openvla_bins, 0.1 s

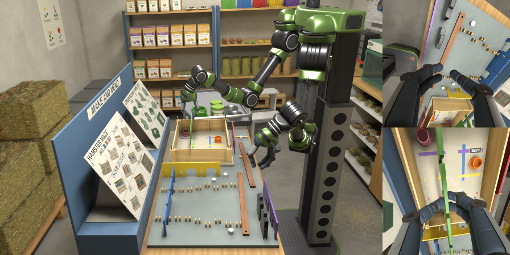R 2 -62 1708, 14 91 38, 99 -12 -8, 0, tips 0 -9 144, 12 7 146, -12 7 146. L 255 140 1201, -19 88 45, -96 -7 -27, 12, tips 0 15 145, 12 -14 146, -12 -14 147. Base. Camera 1710, -4 -91 -40

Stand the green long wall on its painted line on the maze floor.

128 128 128 128 128 128 0 128 128 128 128 128 128 128 128 128 128 128 128 128 128 128 25 128 128 128 128 128 128 128 128 128 128 119 128
